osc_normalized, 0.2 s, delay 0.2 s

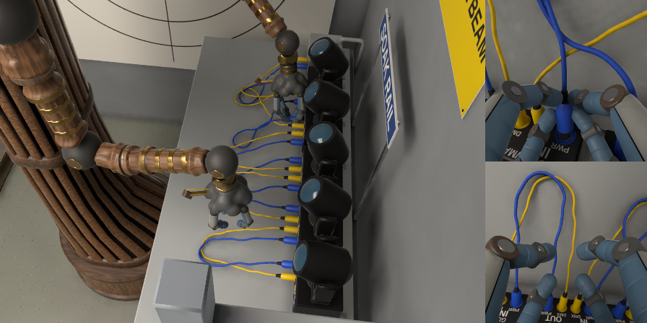R 544 -306 159, 9 1 -100, 57 82 6, 43, tips 0 -31 179, 32 0 179, 1 31 179, -31 0 179. L 699 175 66, 16 -35 -92, -66 66 -36, 22, tips 0 17 179, 19 0 175, 3 -25 179, -18 5 175. Base. Camera 632 -955 1391, -5 57 -82, 99 12 2

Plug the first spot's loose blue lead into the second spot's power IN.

[0.000, 0.000, 0.000, 0.000, 0.000, 0.000, 0.56, 0.000, 0.000, 0.000, 0.000, 0.000, 0.000, 0.000, 0.000, 0.000, 0.000, 0.000, 0.000, -0.002, 0.002, 0.010, -0.015, -0.160, 0.056, 0.98, 0.006, -0.026, -0.020, -0.033, 0.001, -0.032, -0.005, 0.033, -0.038, 0.032, 0.004, -0.032, 0.002, -0.001, -0.001]
